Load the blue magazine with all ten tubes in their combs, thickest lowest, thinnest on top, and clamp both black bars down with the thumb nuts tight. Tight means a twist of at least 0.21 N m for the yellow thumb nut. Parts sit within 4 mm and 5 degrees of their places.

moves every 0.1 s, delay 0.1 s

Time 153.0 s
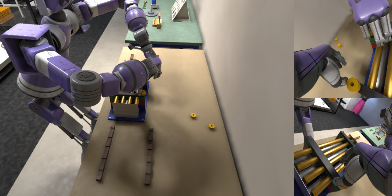C543 R486661442499600500466500594047t523512625i524574626m507574625r490541566e449597368 L506661474500600500431500572034t511476623i524427625m506427625r490460566e465582556

R516499512t490517499 Lt509506501
R518499504t483522499e508499511
R515499502t478525499 Lt510507501
Rt472524498 Lt510508501
Rt471512498 Lt511509501
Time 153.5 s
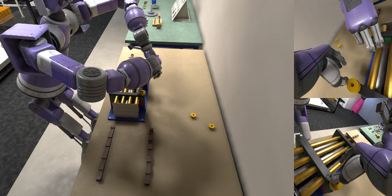C543 R490661445499600499468500595037t538522623i524574626m507574625r490541566e453597373 L506661473501600500431500573033t512475624i524427625m506427625r490460566e465582555

Rt490497500 Lt509510501
R499499499t500490502 Lt507510501
Rt504489503 Lt507510501
R500499494t504492502 L495502495t507511501
R500499484 L492502486t507511501
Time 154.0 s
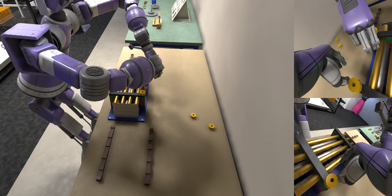C543 R493661446500600500466500594035t513524624i524574626m507574625r490541566e454598374 L507661474501600500431500573035t516477624i524427625m506427625r490460566e465581555

R496500477 L487502483t508511501
R489501476t504495501 L482502490t507512501
R483500484t509494501 L485497499500495500500t503510501
R481500497t512499500 L493488502500488500500
R486496505500496500500t509503500 L496486506500483500500t494495500
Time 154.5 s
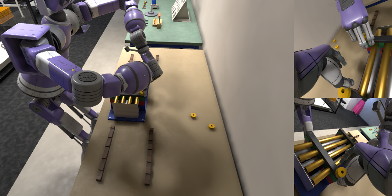C543 R490661436500600500466500594043t511516625i524574626m507574625r490541566e449598367 L501661469500600500429500571046t523488625i524427625m506427625r490460566e466583553

R494488503500488500500t504504499e505493505 L494493515500481500500t493491499
R502486499500482500500t499503500e510493511 L492498522500480500500
R508492496500481501500t497503500e513497516 L491499525500481500500t497495499
R512498494500481501500t496502500 L493499519501476500500
R514499493500481500500t497501500 L497500509501466500500e511501483
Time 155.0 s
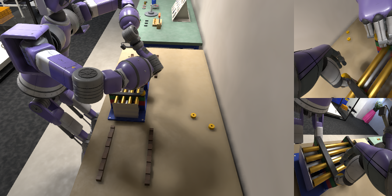C543 R488657437500600500446500584039t518519624i524574626m507574625r490541566e451596370 L497657477500600500409500542039t515481624i524427625m506427625r490460566e463584559

R511500494499476500500 L499501501500459500500e519501469
R505500496499466500500 L500500498500457500500
R501500500500459500500 L500505499501462500500
R499501501500458500500e516497531 L500514500501473501500e513510471
R500504501499463499500 L500513499501484500500
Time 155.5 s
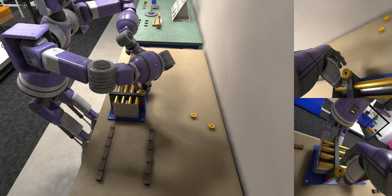C543 R492656434500600501409499542038t515520624i524574626m506574625r490541566e460597384 L497657480500600499404500472038t515480624i524427625m506427625r490460566e471587545

R500512500499471499500 L499507499501493500500
R500514500499482500500t500505500i499494500m500495500 Lt500496500i499505500m500504500
R500508500 L500501500
Rt500505500i500494500m500495500 L500501500500500500500t500496500i500505500m500504500
Rt500504500i500494500m500495500 Lt500496500i500505500m500504500
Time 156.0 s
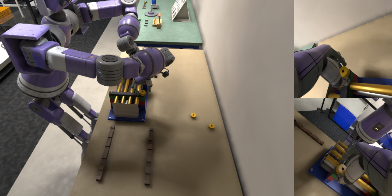C543 R492661435500600500400500499031t515524624i524569626m506570625r490541566e464598393 L497661479500600500409500458032t515477624i524430625m506430625r490460566e473589540

Rt500504500i500494500m500495500 Lt500496500i500505500m500504500
Rt500499500i500494500m500495500 Lt500496500i500505500m500504500
Rt500506499i500496499m500497499 Lt500501500i500503500m500504500
Rt501519495i499491497m499492497r500500498 Li500500499m500504500
R501501500500512500500t503530489i498486495m499487494r500500497 L500501500500512500500t501488497i499506498m500504498r500500499
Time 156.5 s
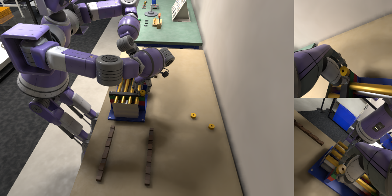C543 R492661435500600500400500499024t515526625i524564626m506565626r490541566e464598393 L497661479500600500409500458025t515475625i524435626m506435625r490460566e473589540

R500501500500534500500t503532487i497484494m499486493e492501479 L500501500500535500500t502474492i498512496m500508496r500500497
R500500500500550500500t504532487i497482493m500484493r500500497 L500500500500550500500t503469489i498515496m500511495e480490542
R500500500500554500500r500500497 L500500500500554500500t502468488i498516495m500513494r500500497
R500500500501543500500t506532487 L500500500500544500500r500500497
R500500500501521500500i496483494r500500497 L500500500499522499500
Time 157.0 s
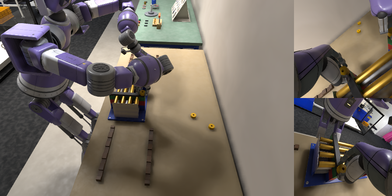C543 R492661434500600499425500566020t513529624i525563625m507565625r490541561e458599381 L496661479500600501404499529021t517472624i524436625m506436625r490460562e466586555

R500500500501505500500 Lr500500497
Rt507529489i496485495m498485494r500501497
Rt507531488 Lt501470488r500499497
R500500500500512500500t507532487i496483494m499484493r500501498e494496491 L501500500500509500500e497494503
R500500500500535500500r500501499 L500500500500523501500
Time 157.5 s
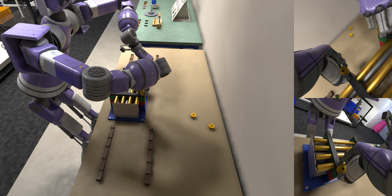C543 R492661434500600500434500575020t514528624i525563625m506564625r490542557e455599376 L496661479500600500408500540021t517472624i525437625m506436625r490459558e463586559

R500500500500550500500r500501499 L500501500501533501500r500499499
R500500500500554500500e470490466 L500501500500536500500e493492508
R500500500501543500500 L499500500499534500500
R500499500501521500500t508532487 L500500501500530500500t500470488r500499499e500487497
L500500500500527500500e502500497
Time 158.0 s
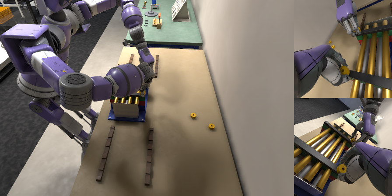C543 R492661434500600500507500600020t512528624i525563625m507565625r490543556e443595361 L496661479500600500446500584020t517472624i525436626m506436625r490458556e460580563

R501500500t511533487 L500500500500518500500
L500500500500509500500
hold
Lt497470488
R500500500500501500500
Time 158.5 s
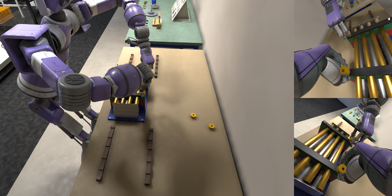C543 R492661434500600500508500600020t513528624i525563625m507565625r490543556e442595361 L497661479500600500465500594021t518472624i525436626m506437624r490457556e460581562

R500500500500509500500t511533486 L500500500500508500500
R501500500500521500500 L500500500500519500500
R501500500500527499500e491485492 L500500500500526500500
R500500500500529499500 L500500500500527500500
R500500500500529500500 L499500500500527499500t496470489i497517494m500512495
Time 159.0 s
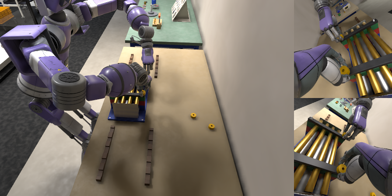C543 R492661434500600500538500593020t513528624i525563625m507565625r490543556e439592358 L497661479499600500493500600021t519472624i525436626m506437624r490457556e461586562

R500500500500528501500 L499500500500527499500e508510489
R501500500500521500500t513533486i496483493 L499500500500520500500t493470488i497518493
R501500500500510500500 L501500500500509500500
Rt517533486
Lt491471488i497517494
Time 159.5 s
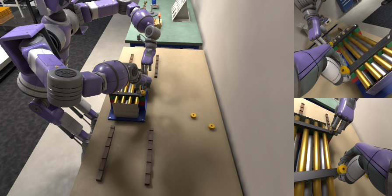C543 R492661435500600500566500575020t510529624i525562625m508565625r490543556e438588357 L497661479500600500524500597020t521471624i524436625m506437625r490457556e464592559

Rt514530489i496485495m498484493
R501500499t508514496i498493498m499493497 L500500500500507500500t490471488
Rt499500500i500501500m501500500 L500500500500516500500
Rt500499500m501501500 L500500500500522500500
Rt500499500i500502500m500502500 L499500500500523500500
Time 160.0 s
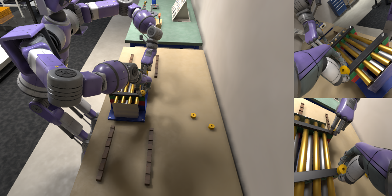C543 R492661435500600500566500575023t509527624i525563625m508566626r490543556e438588357 L497661479500600500538500592020t517471624i524435626m506437625r490457556e465593557

Rt501499500i500502500m500502500 L499500500501516500500e507500488
Rt501497500i500503500m500504500 L499500500501507500500
Rt503491500i500510500m499508500r500498504 Lt492472488i497519493
Rt504492500i499512499r500499505
Ri498507500r500499505
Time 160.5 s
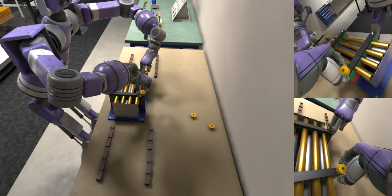C543 R492661434500600500567500575036t512521624i526571626m507573626r490541558e438588357 L497661479500600500554500584020t516471624i524435626m506437624r490457556e468594552

Rt502499500r500499506 L499500501500502500500
Rr500499505 L499500501500509500500
Rt501500500 L499500501500516500500
Rt501500500 L499500501501514500500
hold
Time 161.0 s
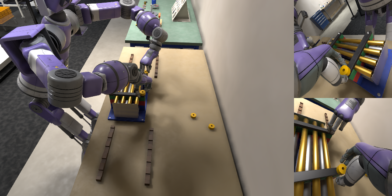C543 R492661434500600500567500575043t514518624i524576626m507576626r490540566e438588357 L497661479500600499565500576018t510470623i524434626m506439624r490457556e469595550

Lt505477492i497521492m500508496
Lt514479492i498517494m500508495
L499499505500501500500t516484494m500507496
L498500505501511500500
L498500506501522500500e507499483
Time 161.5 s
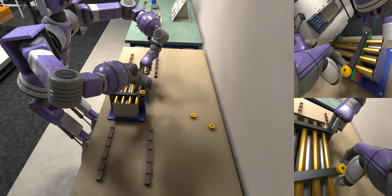C543 R492661434500600500567500575043t515518624i524576626m507576626r490540566e438588357 L497661478500600499570500572005t503459619i525436625m506442623r490457556e470595547

L497500506501528500500i497517494e509498477
L497500507501531500500e508499476
L496500508502531500500e508500476
R499499502 L496501509503530500500e506500478
L497501510503521500500t509477491i500523493m499504499e504499486
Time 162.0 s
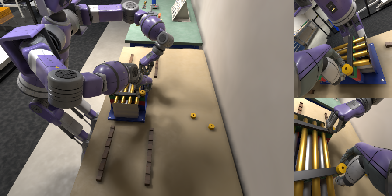C543 R492661434500600500567500575043t515518624i524576626m507576626r490540566e438588357 L497661476500600497596500528004t509460620i521435626m506448620r490457556e474596535

L499500513503509500500
Lm500505499
Lt508481492i500521493m500507498
Li500520493
R500493503 L501501513t507488496i500516494m500502499r500501502
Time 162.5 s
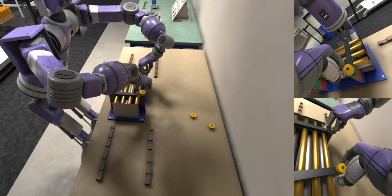C543 R492661434500600500567500575043t515518624i524576626m507576626r490540566e438588357 L496661475500600497599500515000t510456620i522438626m506447622r490457556e476596531

R502484502 L501501510t505508502i501500498m500490501r500501505
R512479499500502500500 L502501508t504524505i502491499m500483503r500504507
R524478494500503500500 L502501505t504527505i502488500m500485503r500502507
R537493489500505500500 L502501503t507526503i501485500m500487502r500501506
R545514485500506500500e516506513 L500499500t505512500i501492500
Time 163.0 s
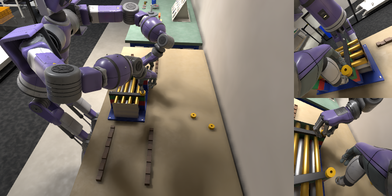C543 R500652432500600500569500572043t515518624i524576626m507576626r490540566e438585358 L496661477500600500599500515033t513478625i524429625m506431625r490460564e476596530

R548526483500506500500e520512517 L501492498500499500500t502502500i500497500
R550530482500507500500e521518519 L502484497500496500500t500497500
R549531483500507499500e521523521 L506488492500484500500
R549530483500507499500 L511495483500469500500
R544528484499506499500 L515505477500459500500t500499500
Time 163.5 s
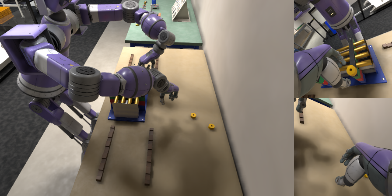C543 R526666423499600501577500563043t515518624i524576626m507576626r490540566e449593367 L498656474501600500595500532043t515482624i524424625m506425625r490460566e476593530

R539526486499505499500 L517512475500454500500e498505510
R531519489500504499500 L518515474500452500500e498503510
R520513492500503499500 L518515473499452499500e498501510
R510507496 L517515473499452499500e498498508
R503503499 L517515474499453499500e500491501
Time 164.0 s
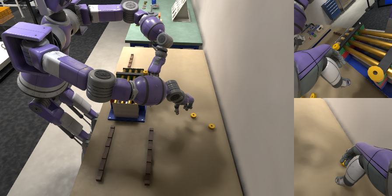C543 R543677417499600501582500557043t515518624i524576626m507576626r490540566e457605380 L508663460500600501537499593042t515482624i524424625m506425625r490460566e475595534

L516514476499456499500e502483493
L515513477499459499500e504474480
L512511480499466499500e503468470
L508507487499477499500e501472472
R500501500 L505504493499486499500e500478475
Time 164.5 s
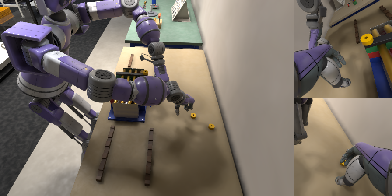C543 R543677416500600500582500557043t515518624i524576626m507576626r490540566e457606381 L515670447499600501464499593042t515482624i524424625m506425625r490460566e476585526

L504504495500490499500e499482476
L505503494500490499500
L504504494500489500500
L504502495501490500500e496486472
L504503495501490500500e497495481
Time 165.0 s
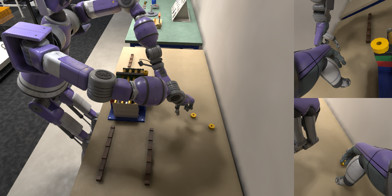C543 R543677416500600500582500557043t515518624i524576626m507576626r490540566e457606381 L517672444499600500445500584042t515482624i524424625m506425625r490460566e475575512

L504503495500489500500e498500488
L505505492500486500500e502510497
L509508484500476499500e507531505
L513509481500468499500e507542504
L512507487499473499500e504535498
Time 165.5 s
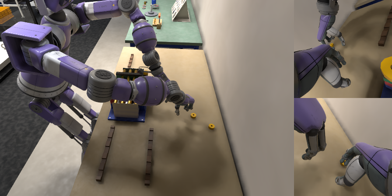C543 R543677416500600500582500557043t515518624i524576626m507576626r490540566e457606381 L521675439499600501421499562042t515482624i524424625m506425625r490460566e476579508

L507504492500483499500e501522495
L503503496500491500500
hold
hold
hold
hold
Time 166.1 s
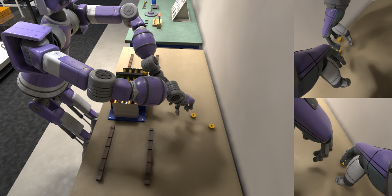C543 R543677416500600500582500557043t515518624i524576626m507576626r490540566e457606381 L523677436500600500409500542042t515482624i524424625m506425625r490460566e477590506

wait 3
B502500500
B511497500
B525494500
L503503499 B538490500
B548487500
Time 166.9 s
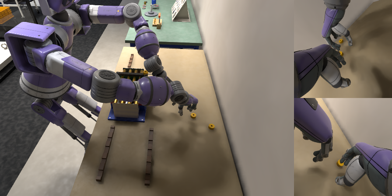C543 R549676414500600500582500557043t515518624i524576626m507576626r490540566e462606379 L530676433500600500409500542042t515482624i524424625m506425625r490460566e481590505

B554486500
B554487500
B548488500
B536491500
B522494500
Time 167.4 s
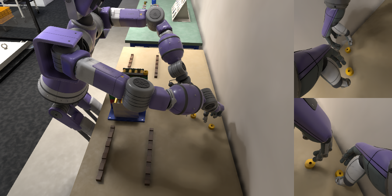C543 R577678404500600500582500557043t515518624i524576626m507576626r490540566e489606370 L558678424499600500409499542042t515482624i524424625m506425625r490460566e508590495

B508498500
hold
hold
hold
hold
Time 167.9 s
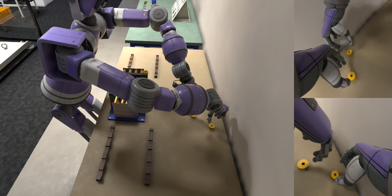C543 R580677404500600500582500557043t515518624i524576626m507576626r490540566e494606368 L560677423500600500409500542042t515482624i524424625m506425625r490460566e514590493

hold
hold
R500501500 L500501500
R501508500 L501508500e500510502
R501517500 L501517499e500522503
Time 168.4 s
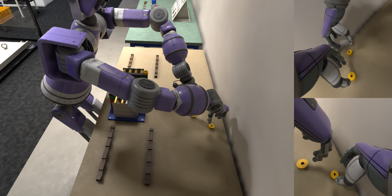C543 R580677403500600500582500557043t515518624i524576626m507576626r490540566e494606368 L561677422500600500409500542042t515482624i524424625m506425625r490460566e514590493

R502524500 L501524499e499531504
R502527500t500502500i500497500m500497500 L501526499t500497500i500503500m500503500e497534504
R500524500t500505500i500494500m500494500 L501523500t500495500i500505500m500505500e496531503
R500517499 L501518501t500495500i500505500e496523502
R500510500t500504500i500494500m500494500 L500511501t500495500i500505500m500505500e498514502
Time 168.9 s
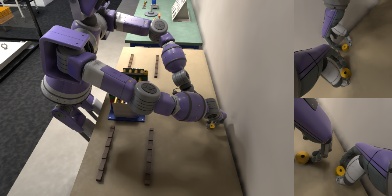C543 R581690403500600500582500557036t515521624i524572626m507572626r490540566e495614373 L561690422499600500409499542035t515478624i524428625m506429625r490460566e513606494

R500504500t500503500i500494500m500494500 Lt500496500i500505500m500505500
Rt500503500i500494500m500494500 Lt500496500i500505500m500505500
Rt500504500i500494500m500494500 Lt500495500i500505500m500505500
R500501500t500499500i500494500m500494500 Lt500499500i500505500m500505500
R500499500t500503499i500498499m499498499 Lt500496499i500502499m500501499
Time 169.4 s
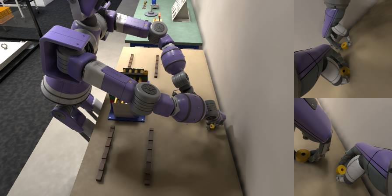C543 R581691403500600500582500557025t515524625i524564626m507564626r490540566e495616374 L561691422500600500409500542025t515474625i524434626m506435626r490460566e512609495

R499491500500499500500t501510498i499496498m499497498r500500498 L499492501t501490497i499503498m500503498r500500498
R497482501500495500500t502517496i499496498m499496497r500500497 L497483503500498500500t501484495i499505498m500504497r500500497
R487475504500483500500i499494498m500494497 L492473512500493500500t501485496i499507499m500506498
R477472508500469500500t501515497i499492498r500500497 L486468522500487500500r500500497e503476526
R470473510500459500500m500493498r500500497 L479467532500481500500i499508498m500507498r500500497e502475530
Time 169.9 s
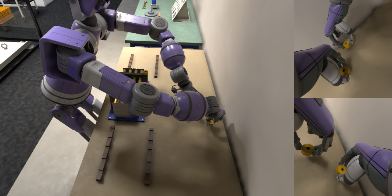C543 R577683404500600500570500571023t516526624i524564625m506563625r490540563e494613370 L559683426500600500407500535023t515472624i524434626m506435625r490460563e513605499

R467477512500454501500 L474469540500478500500e500477532
R466479512500452501500r500500497 L472469542500477501500r500500497
R465478513500451501500e508491511 L472468543501476501500
R464478513500451501500e509488513 L472469543501475501500r500499497
R465478512500451501500t500514496m500493497r500501498e509488515 L472469542501475501500
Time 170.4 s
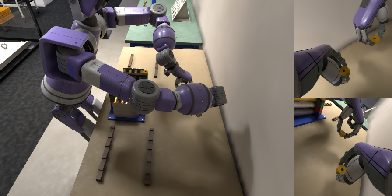C543 R559671411501600499491501600023t515525624i524563626m506563626r490540559e495609370 L545665448501600499400501494022t515472624i524434625m506435625r490460559e513593517

R465479513500451501500e509489515 L475472539501478501500
R464479513500451502500e508488513 L478476535501481501500r500499498e493481517
R465478512500451502500r500501499e507488511 L483482525501485501500e494484511
R465478512500451501500e506487509 L489488516501490501500e496490507
R467480512499454501500e504488508 L495494508501495501500r500499499
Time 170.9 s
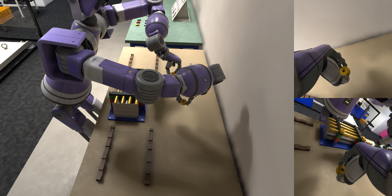C543 R540659417501600501415500553023t515525624i524563626m507563625r490542556e499602375 L533652465501600499408500460022t515472624i524434625m506435625r490458556e509584528

R472483510499461501500e503485507
R479488507500471501500e503483505
R486492505500481501500e503484505
R492496503500490501500e502490504
R498498501500497501500
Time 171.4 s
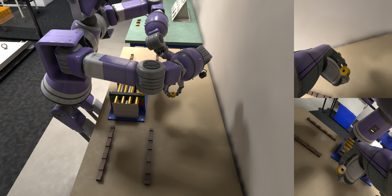C543 R528652422501600500400501500023t515525624i524563626m507563625r490542556e500594378 L532651466500600500409500458022t515472624i524434625m506435625r490457555e509582528

hold
hold
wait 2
L499499500
hold
hold
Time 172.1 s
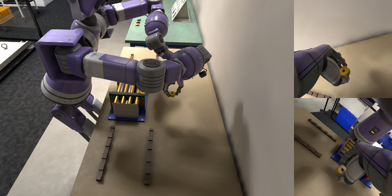C543 R528651422500600500400500499023t515525624i524563626m507563625r490542556e500593378 L532651466500600500409500458022t515472624i524434625m506435625r490457555e509582528

hold
B497500500
B489501500
B478503500
B467504499
B457506499
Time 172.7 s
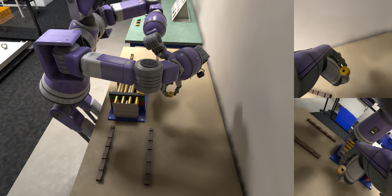C543 R524652422499600500400499499023t515525624i524563626m507563625r490542556e496593379 L528652467500600500409500458022t515472624i524434625m506435625r490457555e504582529

Rt502515497r500501499 B448507499
B443507499
B437507499
B435508499
B436508499
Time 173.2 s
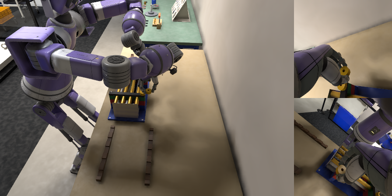C543 R495652428500600500400500499023t515525624i524563626m506563625r490543555e467593385 L500651473500600500409500458022t515472624i524434625m506435625r490457555e476582535

B438508499
L501501500 B442507499
B448506499
B454506499
B463505499
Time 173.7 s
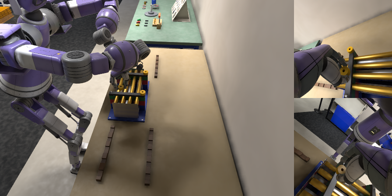C543 R462651435500600500400500500023t515525624i524563626m506563625r490543555e434593392 L466651480500600500409500459022t515472624i524434625m506435625r490457555e444582542

B473503499
B484502500
hold
hold
Lt502487497i499508498
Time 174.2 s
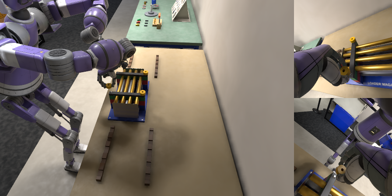C543 R449651438500600500400500500023t515525624i524563626m506563625r490543555e421593395 L453651483500600500409500459022t515472624i524434625m506435625r490457555e431582545

hold
hold
hold
hold
R502505500 L501505501
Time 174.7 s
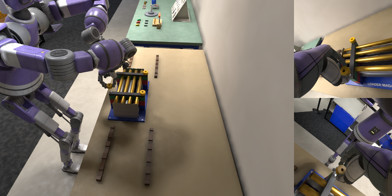C543 R450651438500600500400500500023t515525624i524563626m506563625r490543555e422593395 L454651483500600500409500459022t516473624i524435625m506436625r490457555e431582545

R502509500 L502509501
R502510501500499500500 L502511501500499500500
R502509501 L502510501
R502505500 L501506501
R501501500
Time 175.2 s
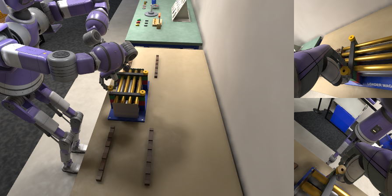C543 R451655438500600500400500499023t515525624i524563626m506563625r490543555e422596396 L455656483500600500409500458022t516473624i524435625m506436625r490457555e432585545

R500500500
Rt500515496m500494498 L500500500
hold
hold
hold
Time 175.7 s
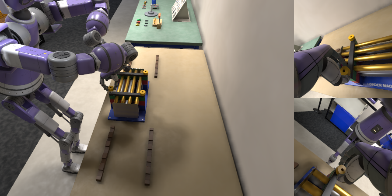C543 R451656438500600500400500499023t515525624i524563626m507563626r490543555e422596397 L455656483500600500409500458022t516473624i524435625m506436625r490457555e432585545

L501500500
hold
hold
hold
R500503500 L499503499
R500506500 L499506499
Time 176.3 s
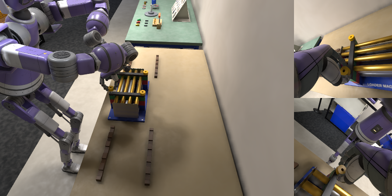C543 R451656438500600500400500499023t515525624i524563626m507564626r490543555e422596396 L455656483500600500409500458022t516473624i524435625m506436625r490457555e432585545

R500507500 L499507500
R500506500500504500500 L500506500500504500500
R499504500500523500500 L500504500500523500500e493496517
R500502500500543499500e488502472 L501501500500543500500e484491536
R500500500500552500500t503514496 L501500500500552500500
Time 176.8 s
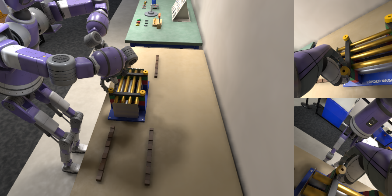C543 R451659438500600500403500523023t514526624i524563626m507564626r490543555e421598394 L455659483500600500402500481022t516473624i524435625m506436625r490457555e431586548

R501500500500554500500e478501460 L500501500499553500500e475493541
R501500500500552500500 L500501500499552501500
R500500500501549500500e473497462 L500501500500549501500
R500500500502534500500 L501500500499533500500t500487496m500505498
R500499500501514500500 L501500500499513500500
